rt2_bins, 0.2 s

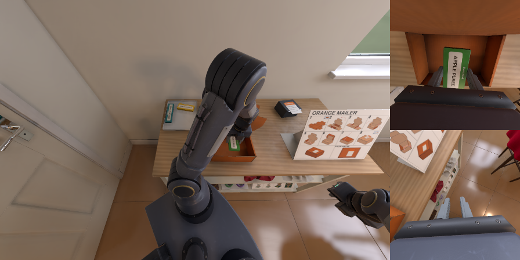R 488 -149 205, 47 -2 -88, -5 -100 0, 24. L 397 266 117, -1 1 -100, 80 -60 -1, 55. Base. Head 57 53. Camera 13 62 727, 32 50 -80, 84 -54 0

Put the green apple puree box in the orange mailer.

0 128 128 128 128 128 128 198 153 116 126 128 128 138 150 128 128 128 128 128
